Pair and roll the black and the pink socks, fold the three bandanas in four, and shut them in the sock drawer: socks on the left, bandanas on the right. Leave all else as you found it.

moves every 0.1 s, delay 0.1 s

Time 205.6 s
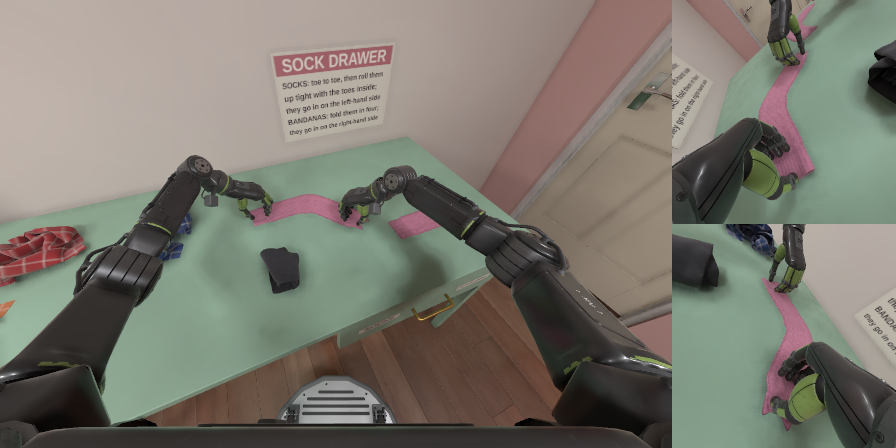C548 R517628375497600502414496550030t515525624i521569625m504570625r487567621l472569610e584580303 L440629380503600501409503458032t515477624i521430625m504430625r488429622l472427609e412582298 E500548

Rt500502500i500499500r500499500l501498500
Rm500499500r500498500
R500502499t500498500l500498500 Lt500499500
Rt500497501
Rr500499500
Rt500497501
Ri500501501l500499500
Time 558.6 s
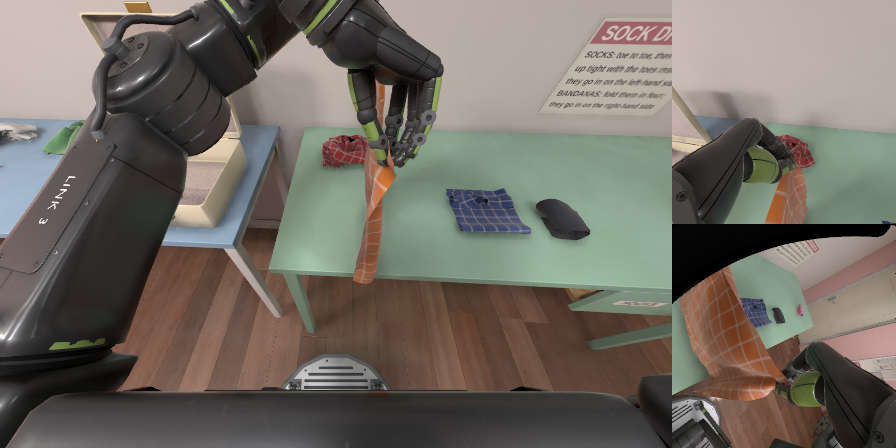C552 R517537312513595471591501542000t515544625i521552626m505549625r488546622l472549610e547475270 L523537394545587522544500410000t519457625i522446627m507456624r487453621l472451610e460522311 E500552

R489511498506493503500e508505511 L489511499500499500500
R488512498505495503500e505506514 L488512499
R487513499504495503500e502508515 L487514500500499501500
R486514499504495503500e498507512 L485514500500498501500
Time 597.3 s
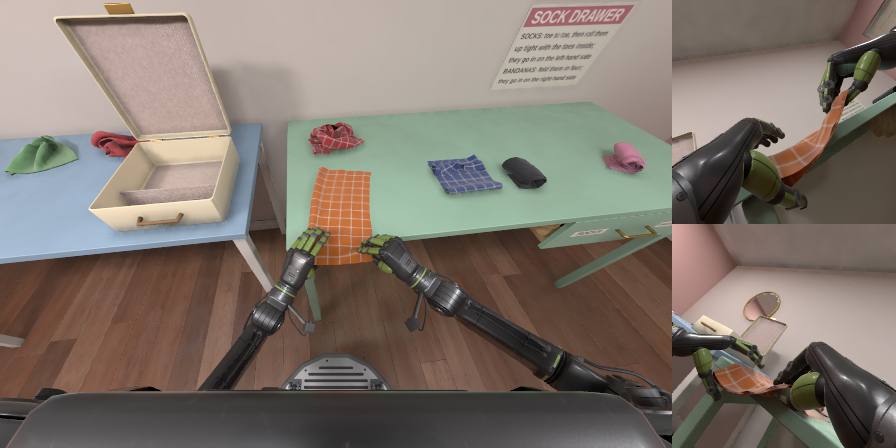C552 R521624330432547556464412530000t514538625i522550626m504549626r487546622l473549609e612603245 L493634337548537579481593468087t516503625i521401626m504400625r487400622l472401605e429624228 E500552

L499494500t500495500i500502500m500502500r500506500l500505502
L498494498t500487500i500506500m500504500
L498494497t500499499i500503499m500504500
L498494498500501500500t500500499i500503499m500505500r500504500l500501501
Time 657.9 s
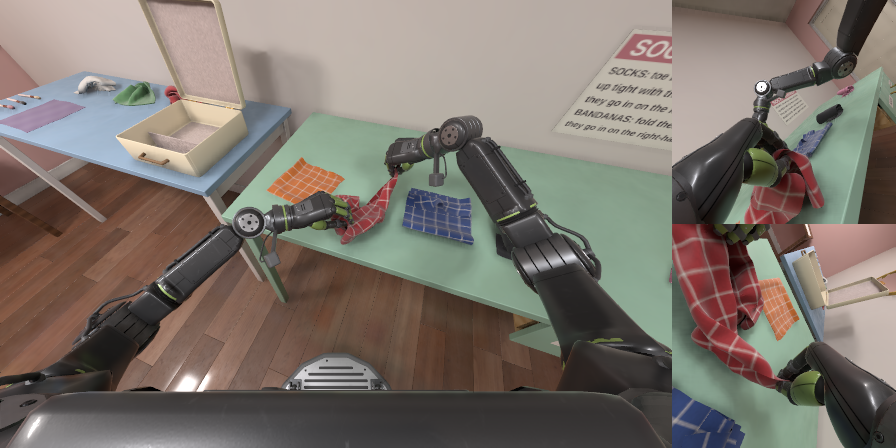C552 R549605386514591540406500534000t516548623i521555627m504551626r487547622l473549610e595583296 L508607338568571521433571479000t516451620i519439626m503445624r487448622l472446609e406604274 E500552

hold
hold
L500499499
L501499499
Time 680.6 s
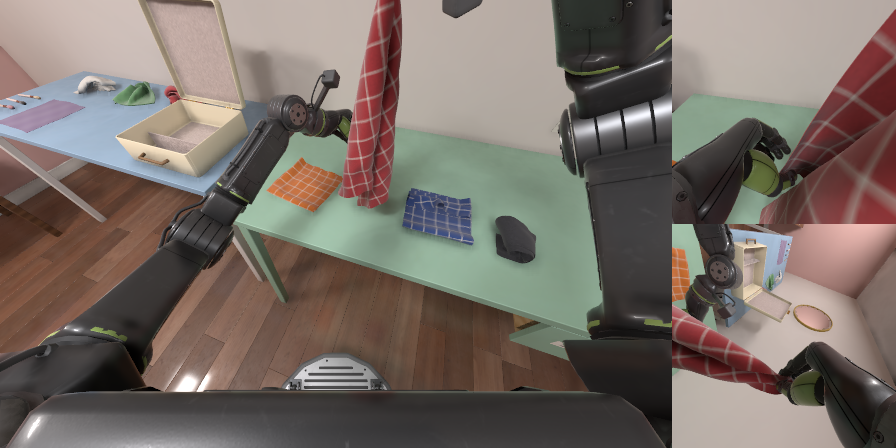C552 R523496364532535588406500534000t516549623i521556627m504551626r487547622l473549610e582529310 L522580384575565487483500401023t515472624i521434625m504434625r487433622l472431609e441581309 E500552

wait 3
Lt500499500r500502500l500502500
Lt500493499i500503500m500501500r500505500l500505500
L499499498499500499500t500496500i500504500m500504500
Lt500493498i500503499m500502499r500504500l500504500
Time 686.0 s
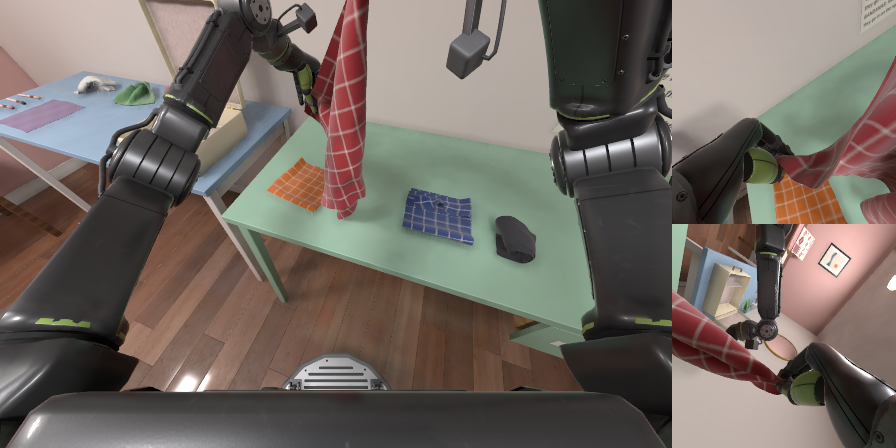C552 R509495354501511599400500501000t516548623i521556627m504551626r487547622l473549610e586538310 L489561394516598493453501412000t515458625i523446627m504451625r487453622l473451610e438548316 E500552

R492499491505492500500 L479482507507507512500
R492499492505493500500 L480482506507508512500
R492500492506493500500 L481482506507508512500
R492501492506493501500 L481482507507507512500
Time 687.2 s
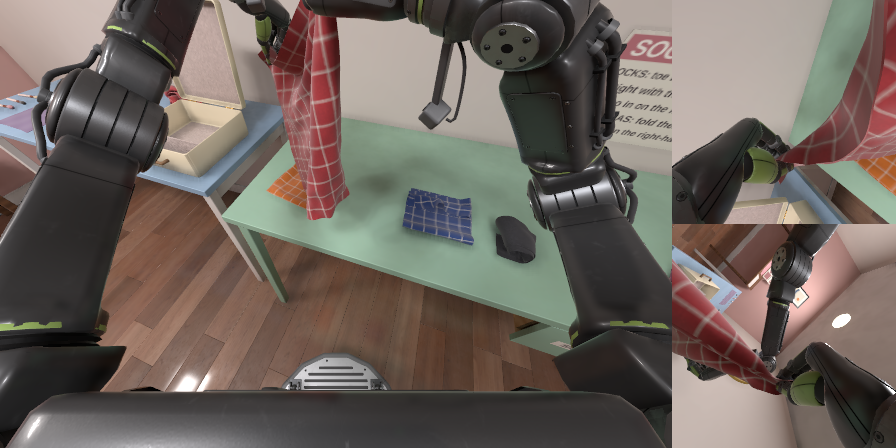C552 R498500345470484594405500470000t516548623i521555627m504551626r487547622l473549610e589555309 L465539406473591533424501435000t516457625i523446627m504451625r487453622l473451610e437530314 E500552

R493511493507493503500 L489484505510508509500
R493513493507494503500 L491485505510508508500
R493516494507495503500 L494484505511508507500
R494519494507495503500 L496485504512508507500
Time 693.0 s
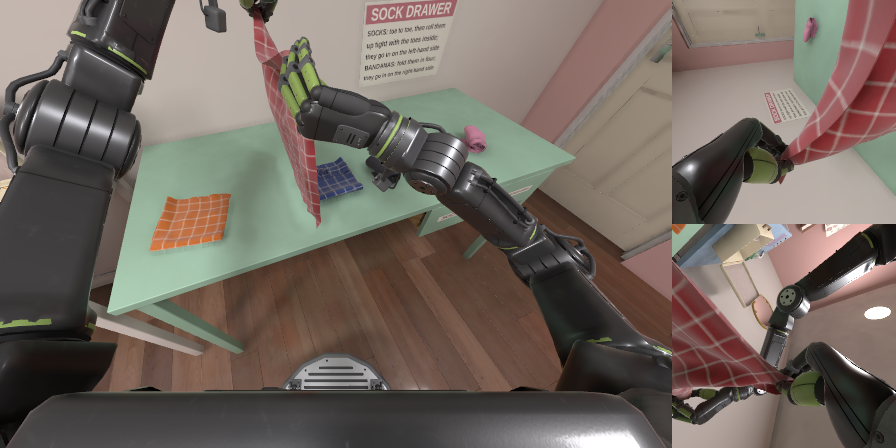C552 R490524339457453577413500451000t516549623i522556627m504551626r487547622l473549610e594583297 L461523415470557577407500464000t515457625i523446627m504451624r487453622l473451610e428532313 E500552

hold
hold
hold
hold
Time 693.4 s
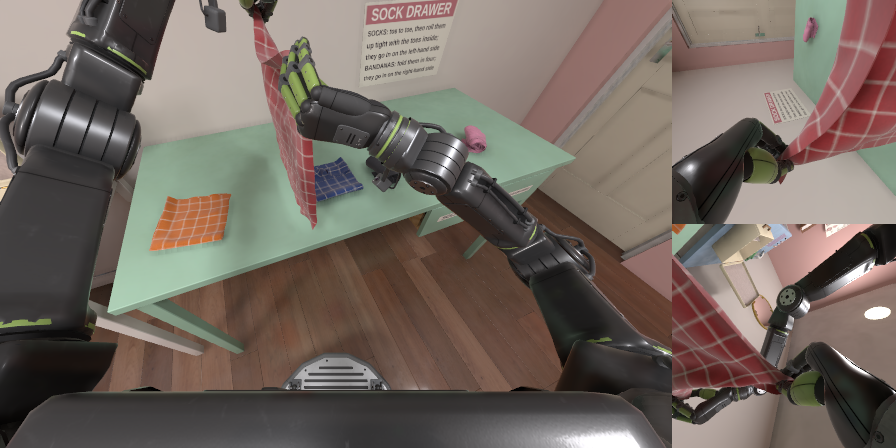C552 R490524339456453577413500451000t516549623i522556627m504551626r487547622l473549610e594583297 L461523415470557577407500464000t515457625i523446627m504451624r487453622l473451610e428532313 E500552

hold
hold
hold
hold
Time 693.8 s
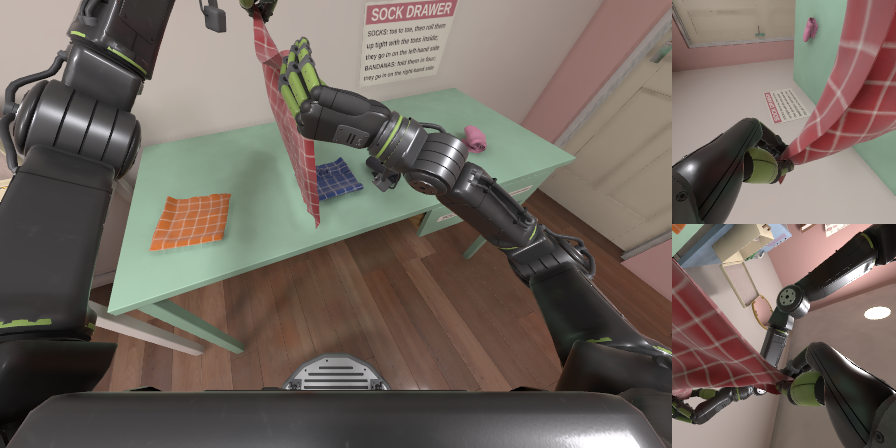C552 R490524339456453577413500451000t516549623i522556627m504551626r487547622l473549610e594583297 L461523415470557577407500464000t515457625i523446627m504451624r487453622l473451610e428532313 E500552

hold
hold
hold
hold
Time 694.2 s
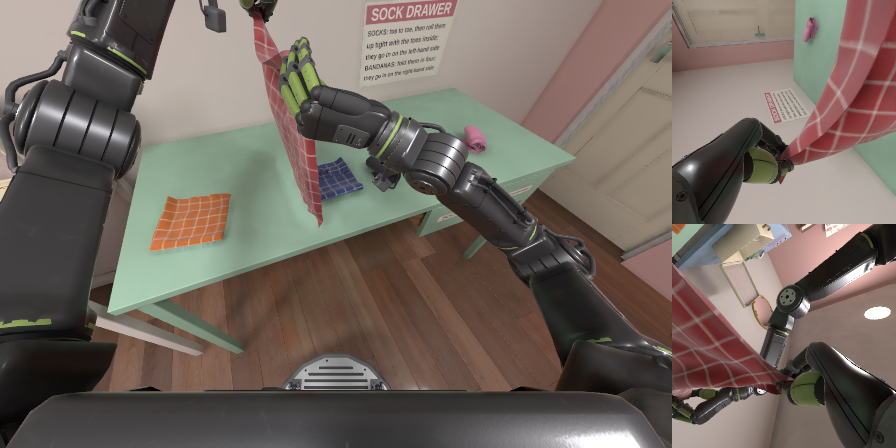C552 R490524339456453577413500451000t516549623i522556627m504551626r487547622l473549610e594583297 L461523415470557577407500464000t515457625i523446627m504451624r487453622l473451610e428532313 E500552

hold
hold
hold
hold
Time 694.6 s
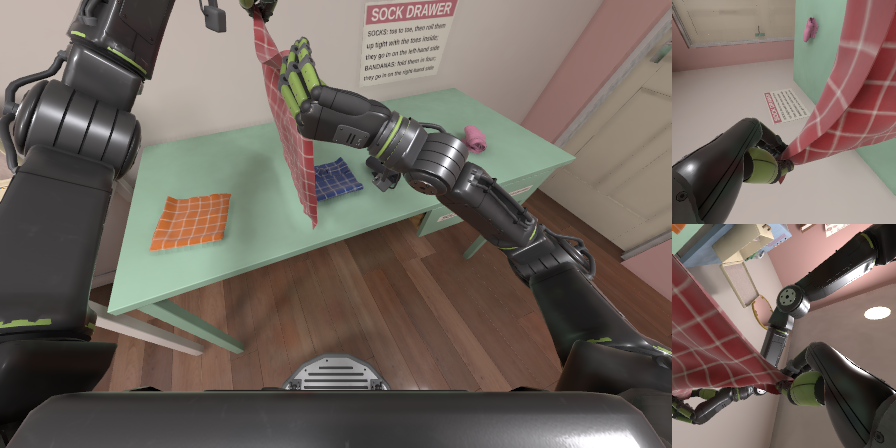C552 R490524339456453577413500451000t516549623i522556627m504551626r487547622l473549610e594583297 L461523415470557577407500464000t515457625i523446627m504451624r487453622l473451610e428532313 E500552

hold
hold
hold
hold
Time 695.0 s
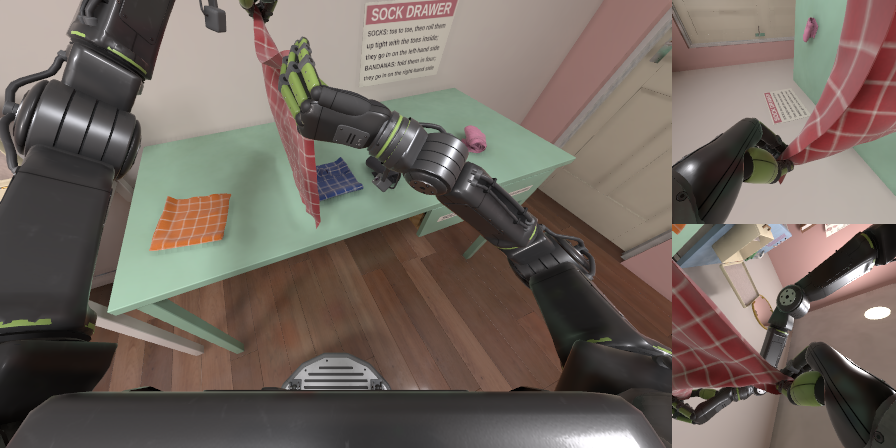C552 R490524339456453577413500451000t516549623i522556627m504551626r487547622l473549610e594583297 L461523415470557577407500464000t515457625i523446627m504451624r487453622l473451610e428532313 E500552

hold
hold
hold
hold
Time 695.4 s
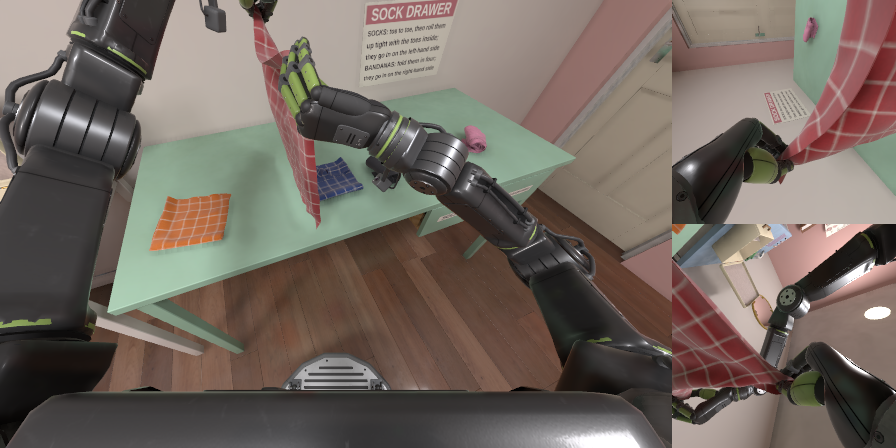C552 R490524339456453577413500451000t516549623i522556627m504551626r487547622l473549610e594583297 L461523415470557577407500464000t515457625i523446627m504451624r487453622l473451610e428532313 E500552

hold
hold
R500502498 L499502498
R500507496 L499507498
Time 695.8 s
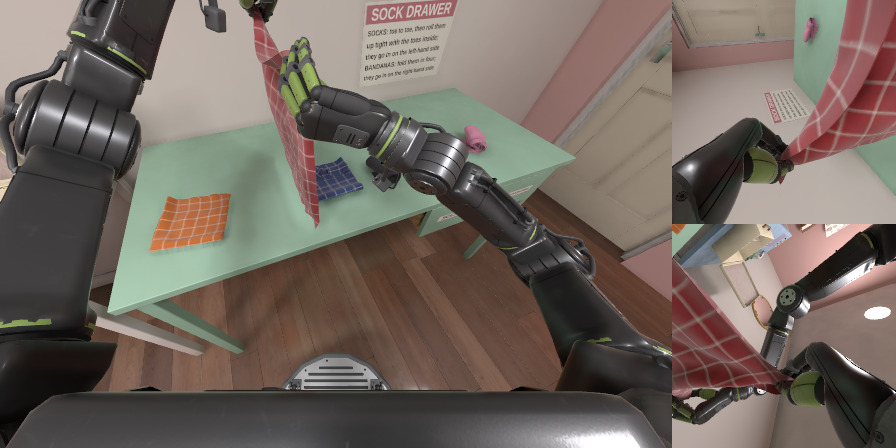C552 R490524339457453577413500451000t516549623i522556627m504551626r487547622l473549610e594583297 L461523415470557577407500464000t515457625i523446627m504451624r487453622l473451610e428532313 E500552

R499513494 L497513498
R498516493 L496518498
R497518493 L494520498500499500500
R496519493 L493519497
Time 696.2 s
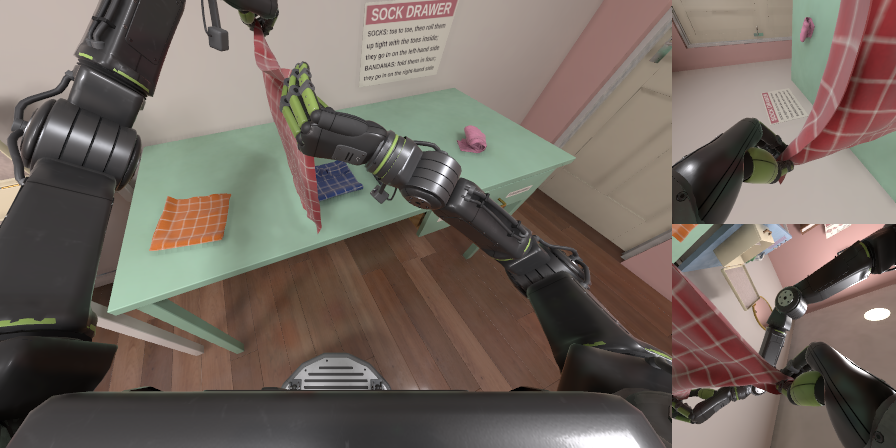C552 R490530337456453577413500451000t516549623i522556627m504551626r487547622l473549610e594588294 L460529414470557576407500464000t515457625i523446627m504451624r487453622l473451610e425537313 E500552

R493518493500500501500 L491518495
R490516493 L489516494
R488515493 L488515494499500499500
R487515493 L487515494
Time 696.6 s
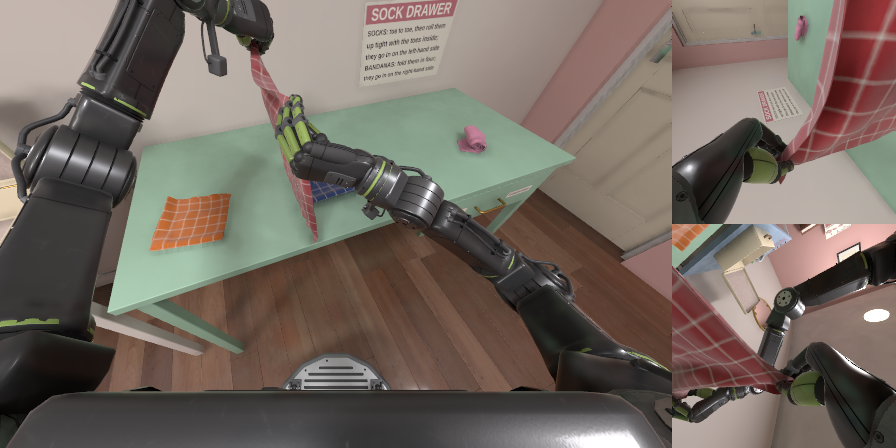C552 R486538335457453577413500451000t516549623i522556627m504551626r487547622l473549610e591595290 L455538413470557576407500463000t515457625i523446627m504451624r487453622l473451610e419544311 E500552

R487515493 L486514494
R487514493 L487514493499500500500
R487514494 L487514493
R487515494 L487514494499500500500
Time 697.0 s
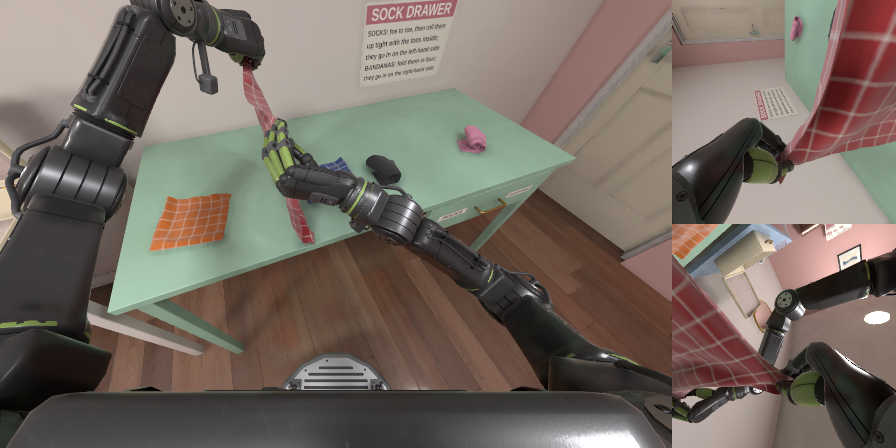C552 R481544333457453577413500451000t516549623i522556627m504551626r487547622l473549610e586601287 L450544411470558575407500463000t515457625i523446627m504451624r487453622l473451610e413549309 E500552

R487515493 L487515494
R487515493 L487515493499500499500
R487514493 L487515493
R487514494 L487514494499500500500
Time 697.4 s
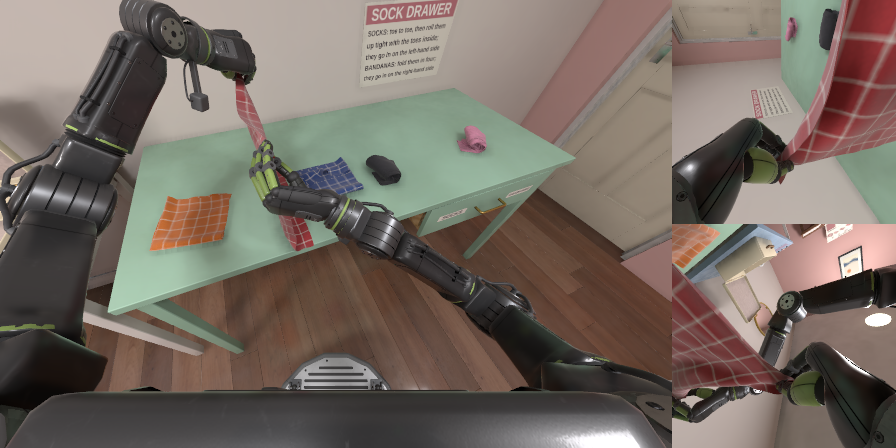C552 R474552330457453577413500451000t516549623i522556627m504551626r487547622l473549610e580607283 L443552408471560574407500463000t515457625i523446627m504451624r487453622l473451610e407554306 E500552

R488514494 L487513494
R488515494 L487514493499500500500
R487514493 L487514493
R487514493 L487514493499500500500
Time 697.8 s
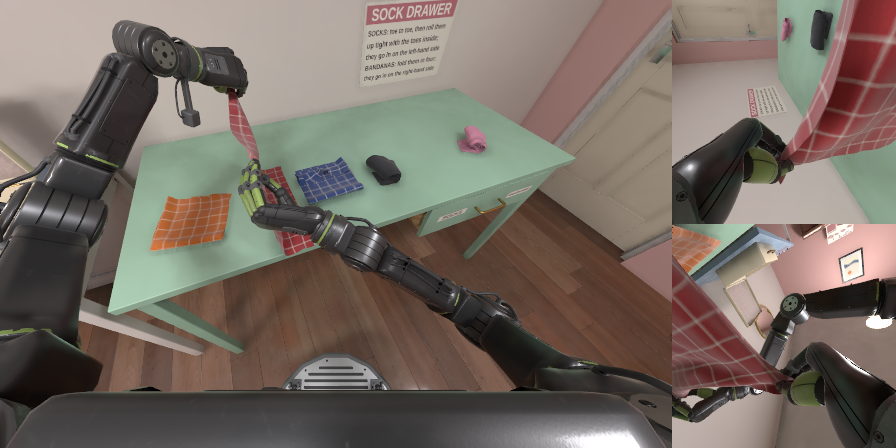C552 R468559328457453577413500451000t516549623i522556627m504551626r487547622l473549610e575611280 L437558406471561574407500463000t515457625i523446627m504451624r487453622l473451610e403558302 E500552

R487514493 L487513493
R486513493 L486512494
R486513492 L486513494499500500500
R486512493 L486512493
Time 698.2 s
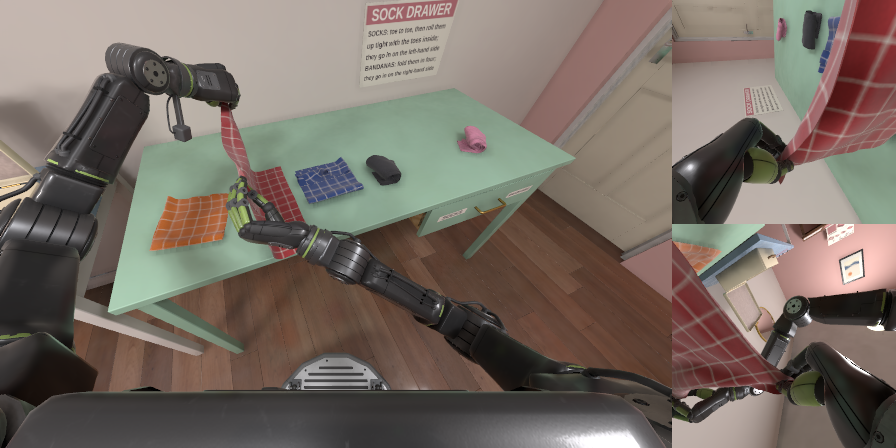C552 R462566325456453577413500451000t516549623i522556627m504551626r487547622l473549610e570615276 L431565404471561573407500463000t515457625i523446627m504451624r487453622l473451610e398562298 E500552

R486512493 L486512492
R485512493 L485511492e489503489
R485512492 L485512493499500499500
R486511492 L486512493
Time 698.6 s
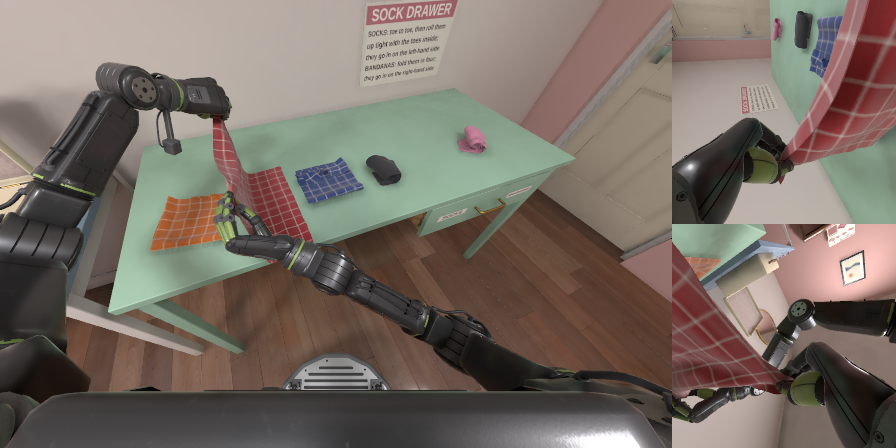C552 R455572323456453577413500451000t516549623i522556627m504551626r487547622l473549610e564618272 L424571401471562573407500463000t515457625i523446627m504451624r487453622l473451610e394564293 E500552

R486512493 L486512493
R486512493 L486511493
R485512493 L485511493499500500500
R485512493 L485511492
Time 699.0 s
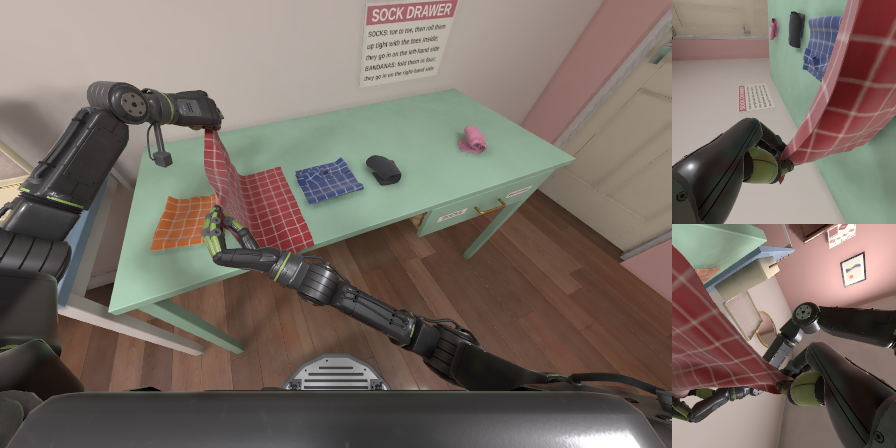C552 R448577320456453577413500451000t516549623i522556627m504551626r487547622l473549610e559620268 L417577398472563572407500463000t515457625i523446627m504451624r487453622l473451610e390567288 E500552

R485511492 L484511493
R486512493 L486511493
R490509494 L489508494
R494505496 L494505496499500500500
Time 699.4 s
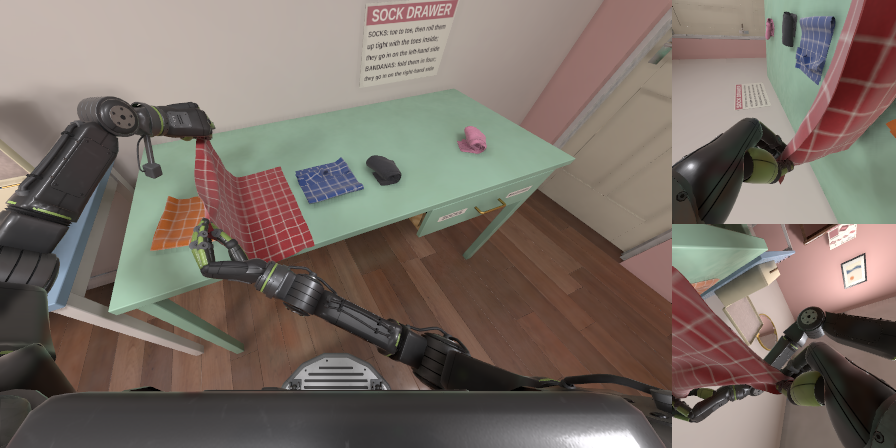C552 R442583317456453577413500451000t516549623i522556627m504551626r487547622l473549610e553621265 L410582396472564572407500463000t515457625i523446627m504451624r487453622l473451610e387568284 E500552

R497502498 L498501498
R500500499
hold
hold
hold
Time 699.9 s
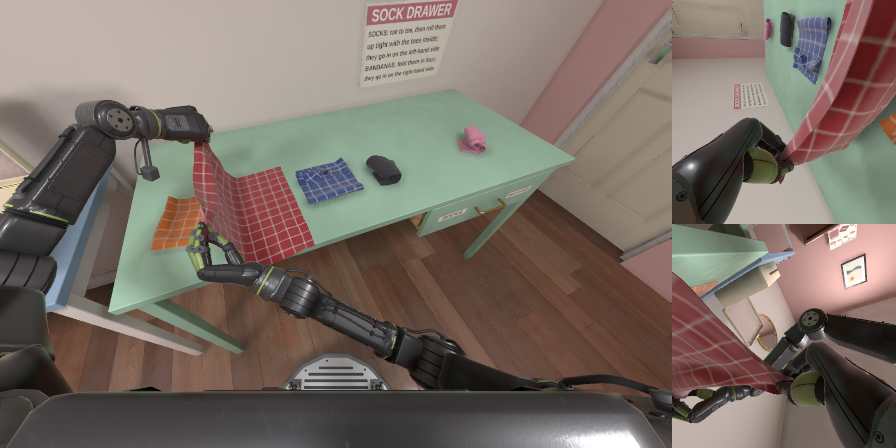C552 R440584317456453577413500451000t516549623i522556627m504551626r487547622l473549610e551622264 L409583395472564571407500463000t515457625i523446627m504451624r487453622l473451610e386569283 E500552

hold
hold
R502499500 L502498499
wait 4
R505495500 L505495500
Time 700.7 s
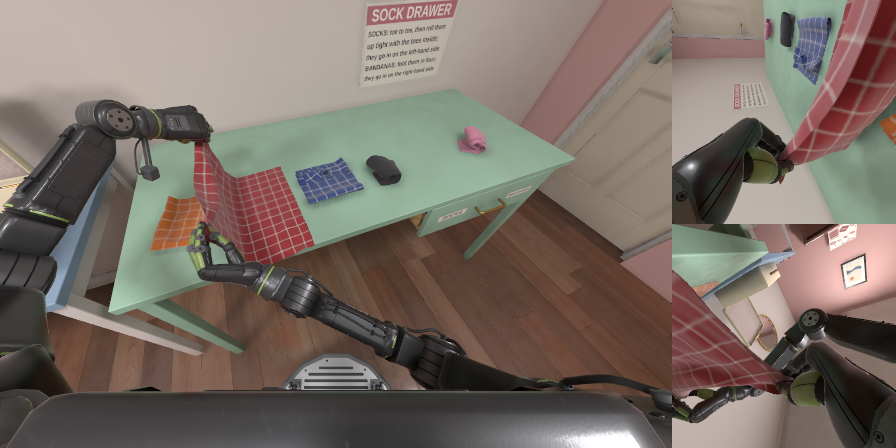C552 R440584317456453577413500451000t516549623i522556627m504551626r487547622l473549610e551622264 L409583395472564571407500463000t515457625i523446627m504451624r487453622l473451610e386569283 E500552

R510491501 L510491502501500500500
R517486504 L517486505
R521481507 L522482507
R523479508 L524479507501500501500
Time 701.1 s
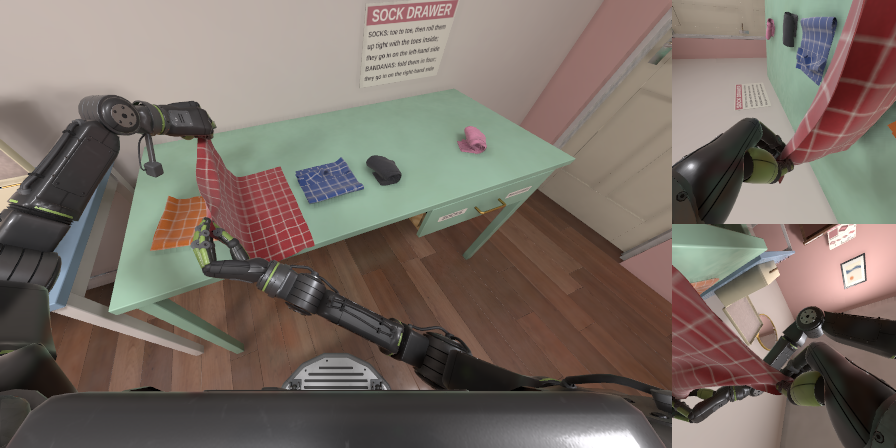C552 R444581318456453577413500451000t516549623i522556627m504551626r487547622l473549610e555621265 L413580396472564572407500463000t515457625i523446627m504451624r487453622l473451610e388568285 E500552

R523479507 L523479507
R523479506 L523479507501501500500
R523479507 L523479507501501500500
R523479507 L523479507502500500500
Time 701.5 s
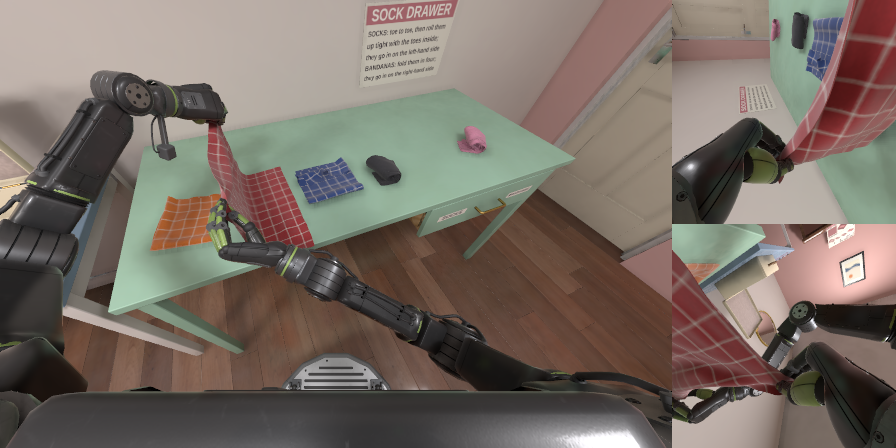C552 R452573321456453577413500451000t516549623i522556627m504551626r487547622l473549610e562619271 L421573400471563572407500463000t515457625i523446627m504451624r487453622l473451610e393565292 E500552

R523479507 L523480506
R523479507e516493510 L523479506501500501500
R523478506 L523478506501500501500
R523478506 L523478506
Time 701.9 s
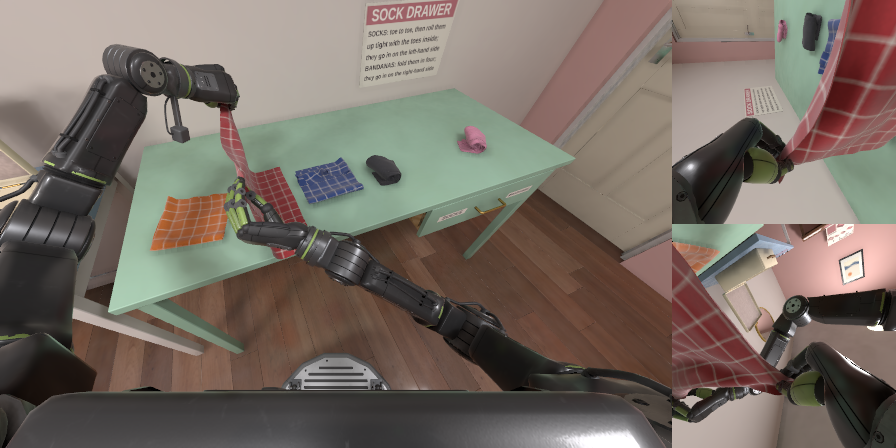C552 R463563325456454577413500451000t516549623i522556627m504551626r487547622l473549610e570615276 L432563404471562573407500464000t515457625i523446627m504451624r487453622l473451610e398561298 E500552

R522478506 L522478506502500500500
R522477506 L522478505
R522477505 L521478505501500501500
R522477505 L522478505501500501500
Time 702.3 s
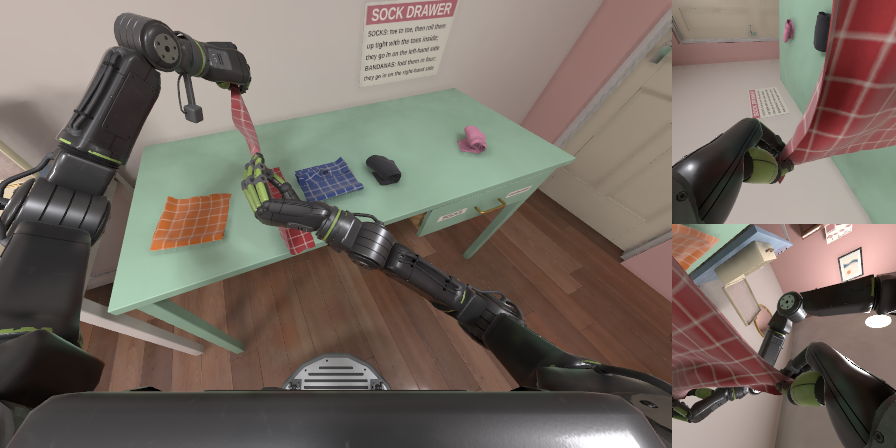C552 R473554328456453577413500451000t516549623i522556627m504551626r487547622l473549610e578610281 L442554407471560574407500464000t515457625i523446627m504451624r487453622l473451610e405557304 E500552

R522478505 L523478505e517484511
R522478505 L522477505502500500500e516483510
R522478505 L522477505
R522478504 L523479504502500501500
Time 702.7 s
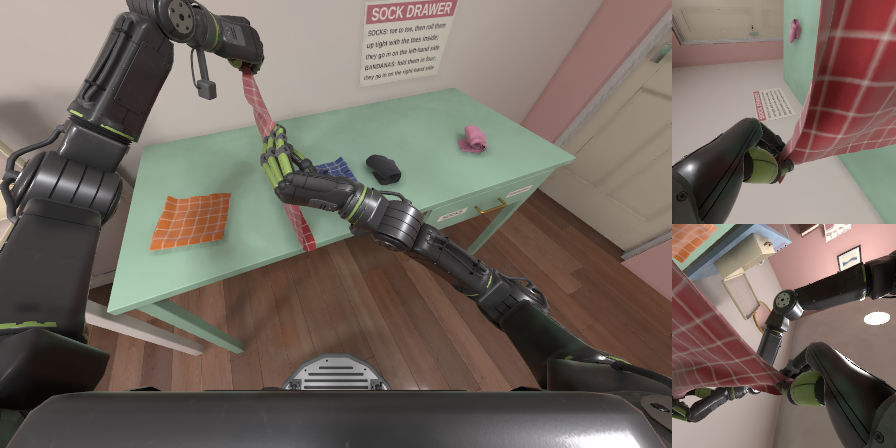C552 R482544331456453577413500451000t516549623i522556627m504551626r487547622l473549610e586602286 L451545409471559575407500463000t515457625i523446627m504451624r487453622l473451610e412550308 E500552

R522480504 L523482503
R517484503 L518485502
R512489502 L512489501501500500500
R505494500
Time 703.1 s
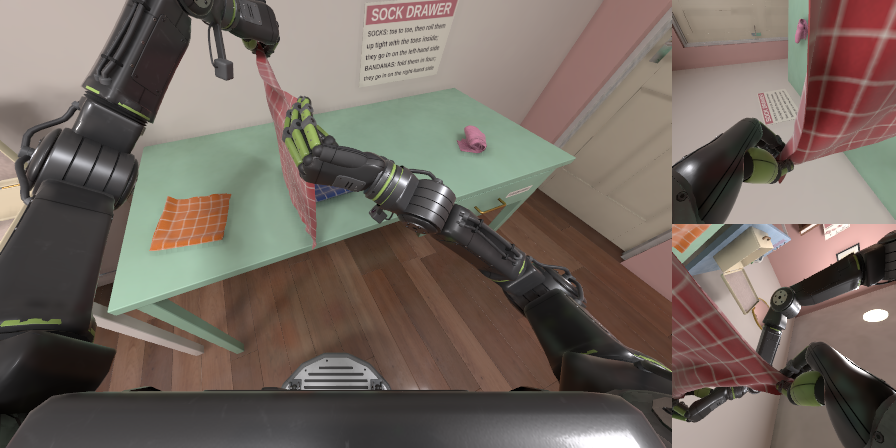C552 R491536333457453577413500451000t516549623i522556627m504551626r487547622l473549610e595594288 L460537412470558576407500463000t515457625i523446627m504451624r487453622l473451610e419544311 E500552

hold
L499499498
hold
hold
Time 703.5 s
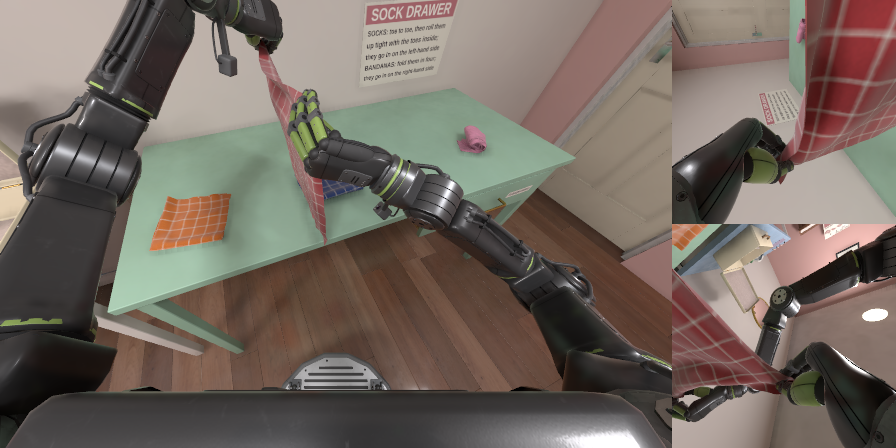C552 R492535333457453577413500451000t516549623i522556627m504551626r487547622l473549610e596593288 L461536412470557576407500463000t515457625i523446627m504451624r487453622l473451610e420544312 E500552

hold
L500499499
L499499499
hold
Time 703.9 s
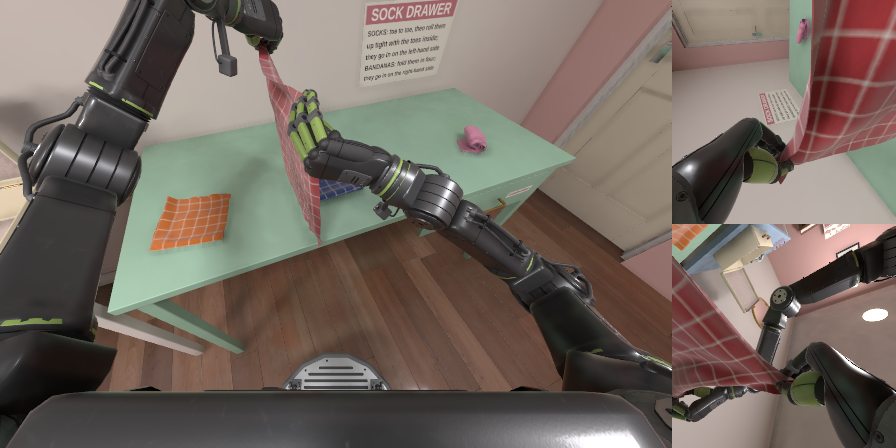C552 R492535333457453577413500451000t516549623i522556627m504551626r487547622l473549610e596593288 L461536412470557576407500463000t515457625i523446627m504451624r487453622l473451610e420544312 E500552

hold
hold
hold
R500500498
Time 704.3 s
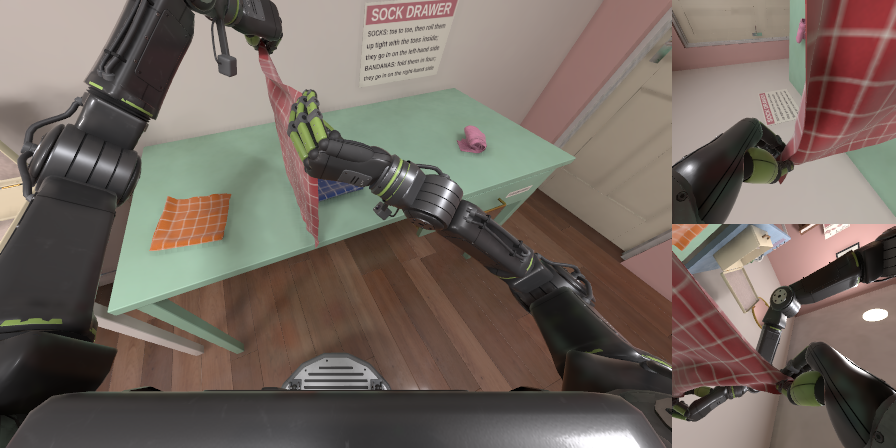C552 R492535333457453577413500451000t516549623i522556627m504551626r487547622l473549610e596593288 L461536412470557576407500463000t515457625i523446627m504451624r487453622l473451610e420544312 E500552

R498502497 L498501498
R495505496 L495505496
R490509495 L490510495
R486513494 L487513494499500500500
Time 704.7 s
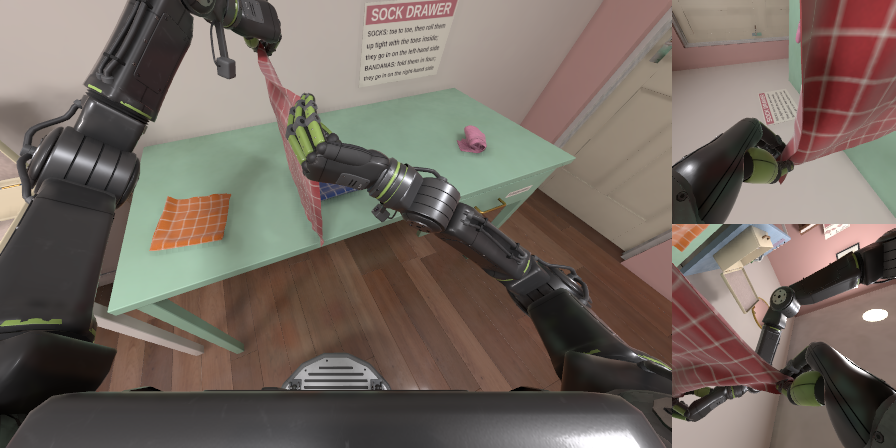C552 R491536333457453577413500451000t516549623i522556627m504551626r487547622l473549610e595594288 L460538411470557576407500463000t515457625i523446627m504451624r487453622l473451610e419545311 E500552

R485515494 L485515494
R486515494 L486514493
R486515493 L486515493499501499500
R486515493 L486514493
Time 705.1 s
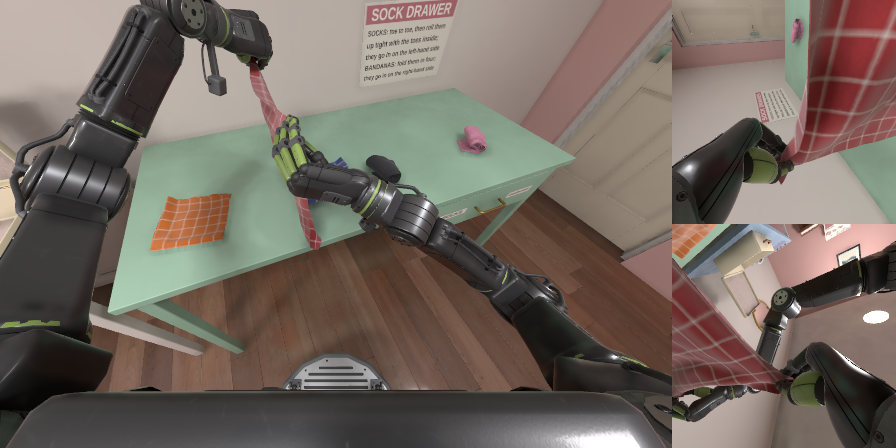C552 R485543331457453577413500451000t516549623i522556627m504551626r487547622l473549610e589601285 L454544409470558576407500463000t515457625i523446627m504451624r487453622l473451610e413550309 E500552

R487515493 L486514494499500500500
R487515493 L486515494
R486515493 L486515494499500500500
R486515493 L487515493
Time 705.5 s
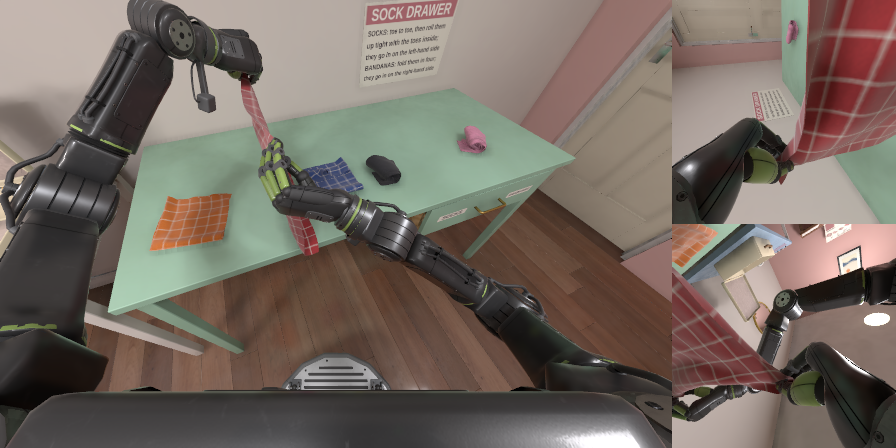C552 R479550328457453577413500451000t516549623i522556627m504551626r487547622l473549610e583607282 L447551407471559575407500464000t515457625i523446627m504451624r487453622l473451610e407555305 E500552

R487515494501500500500 L486514493499500500500
R487515494 L486514494
R486514493 L487515494499500499500
R486515493 L487514493
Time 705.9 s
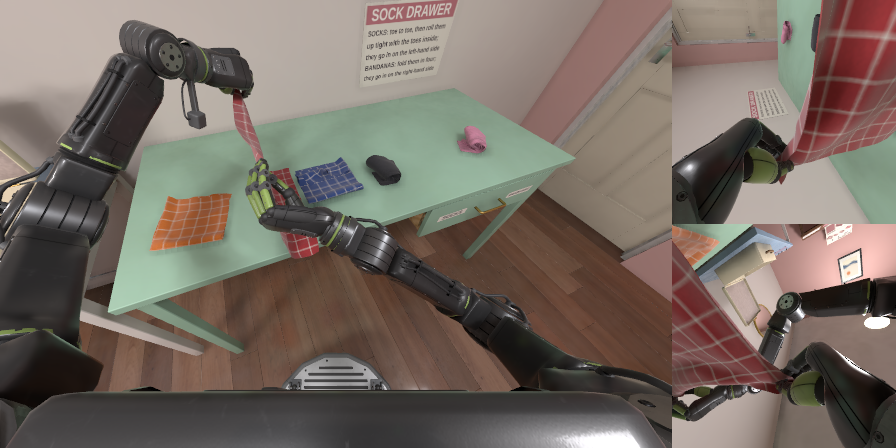C552 R472557326457453577413500451000t516549623i522556627m504551626r487547622l473549610e578611278 L441558405471560574407500464000t515457625i523446627m504451624r487453622l473451610e402559302 E500552

R486514493 L486514493499500500500
R486514493 L485513493
R486514493 L485513493499500500500
R486513493 L485513493
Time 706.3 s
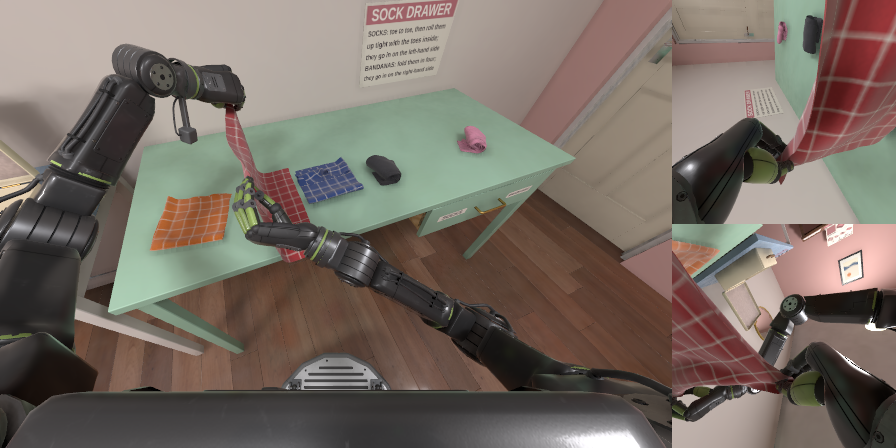C552 R465564323456453577413500451000t516549623i522556627m504551626r487547622l473549610e573615274 L434565402471561574407500464000t515457625i523446627m504451624r487453622l473451610e398563297 E500552

R485513493 L485512493
R484513492 L486513493499500500500
R485512492 L485512493
R485512492 L485512493
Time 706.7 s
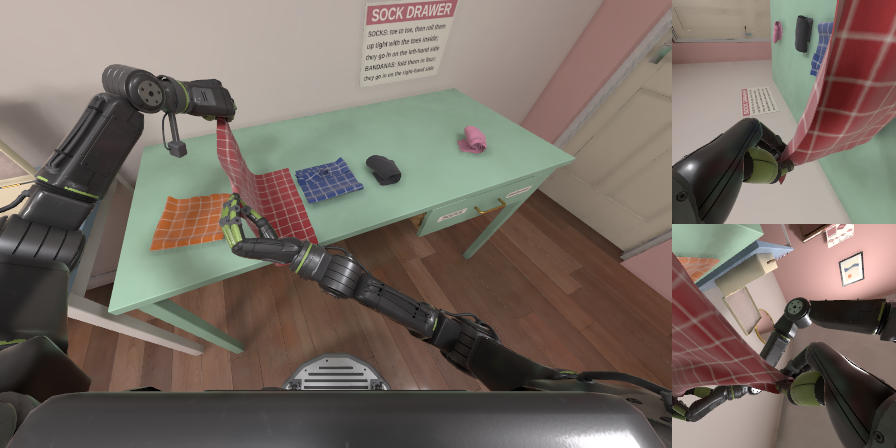C552 R458571321456453577413500451000t516549623i522556627m504551626r487547622l473549610e567618270 L427571399472562573407500464000t515457625i523446627m504451624r487453622l473451610e393565292 E500552

R485512492 L484512492
R485513493 L484512492499500499500
R485512493 L485512493
R485513493 L485512493
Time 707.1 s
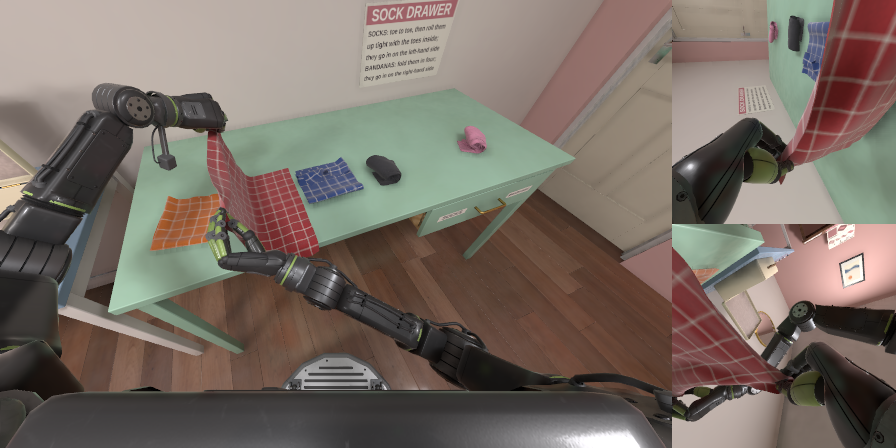C552 R451576318456453576413500451000t516549623i522556627m504551626r487547622l473549610e561621266 L420577397472563572407500464000t515457625i523446627m504451624r487453622l473451610e389568287 E500552

R485512492 L485512493e491500489
R485511492 L485511493499500500500
R489509494 L489508494
R493506496 L493505496
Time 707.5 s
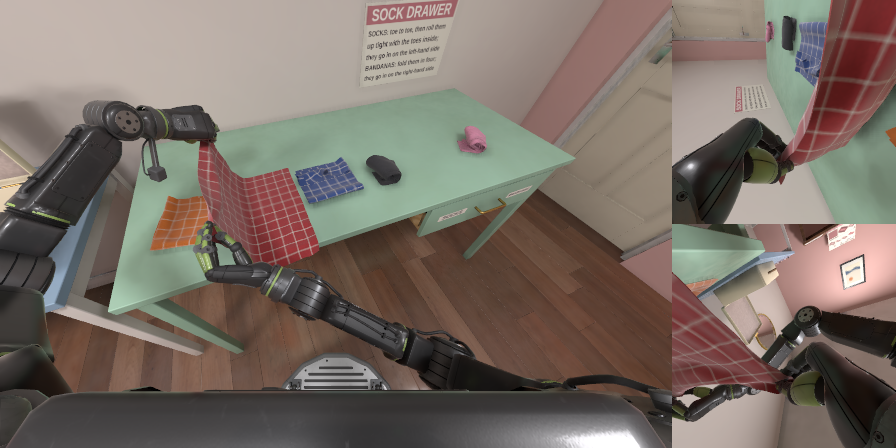C552 R444582315456453576413500451000t516549623i522556627m504551626r487547622l473549610e555622263 L413583394472564572407500464000t515457625i523446627m504451624r487453622l473451610e386568283 E500552

hold
L500500498
hold
L501498499
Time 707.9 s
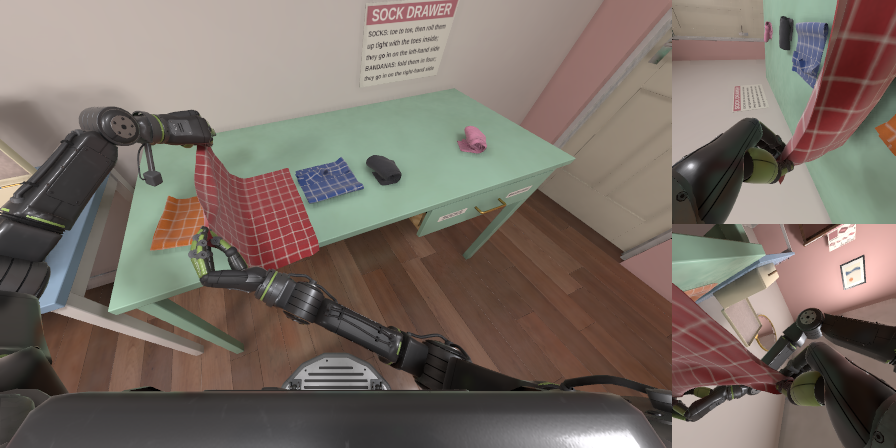C552 R442584314456453576413500451000t516549623i522556627m504551626r487547622l473549610e553622261 L411585393472564571407500464000t515457625i523446627m504451624r487453622l473451610e385569281 E500552

hold
hold
hold
L502498499
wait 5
R504500501 L504500500500500501500
R507503502499500501500 L507502502499500502500
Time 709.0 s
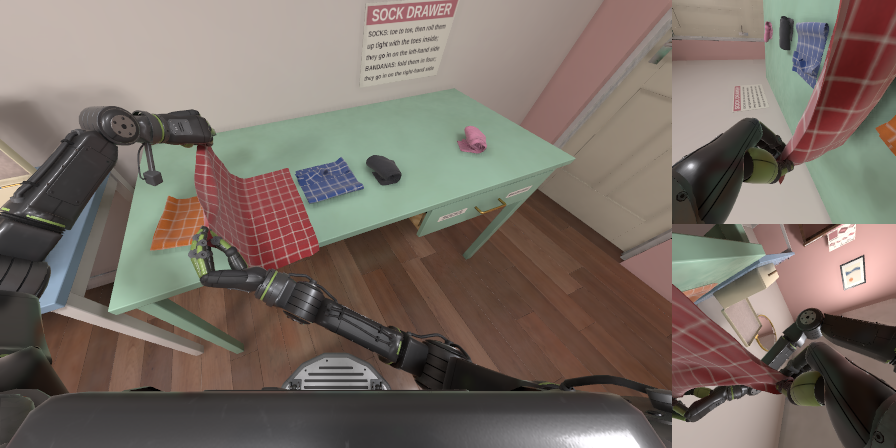C552 R442584314456453576413500450000t516549623i522556627m504551626r487547622l473549610e553622262 L411585393472564571407500464000t515457625i523446627m504451624r487453622l473451610e385569281 E500552

R511506504498500502500 L511505505498500503500
R514509506497500502500 L514508506498499504500
R515510507497500502500 L516509507498499504500
R515510507498501502500 L517508507497500504500
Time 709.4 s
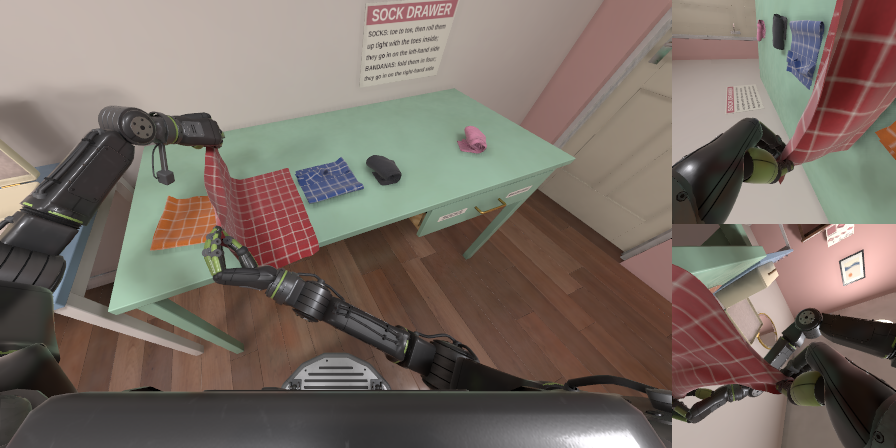C552 R447587317457454578413497450000t516549623i522556627m504551626r487547622l473549610e557623262 L416588396469565569407494463000t515457625i523446627m504451624r487453622l473451610e388569285 E500552

R515509506498501502500 L516508506497500504500
R515510506498500502500e513498502 L515510506497500504500
R514510506497500503500e512498504 L516509507498500504500
R514511507497500503500e511499502 L516510507498499504500
